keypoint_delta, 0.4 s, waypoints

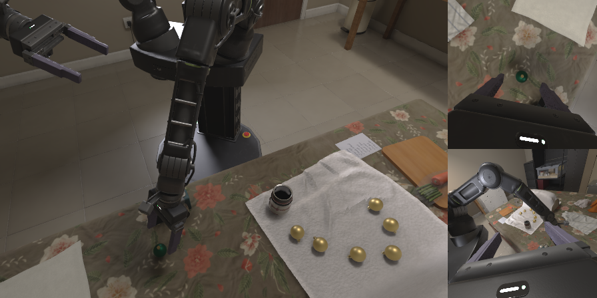R -325 313 574, 89 41 -19, -23 4 -97, 110. L -196 714 326, -27 93 -25, -68 0 73, 92. Camera 798, -2 74 68, 100 3 0

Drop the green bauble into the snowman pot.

R500500500500500500500500500 L485561483522500476480500524
